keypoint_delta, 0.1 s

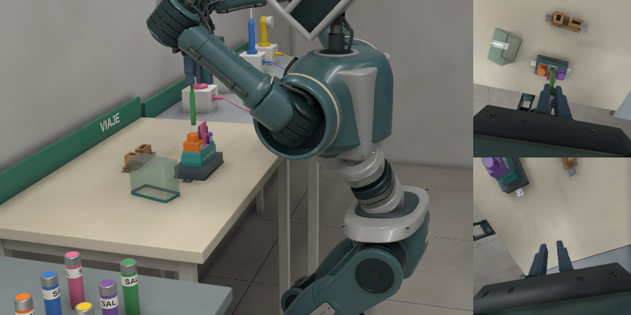R -102 433 1914, 1 100 0, -89 1 45, 19. L -123 378 1684, 0 100 0, 31 0 95, 10. Base. Camera 617, -1 33 94, 100 3 0

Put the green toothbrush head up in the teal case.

R500500500 L500508500501501496503501505 B500500500
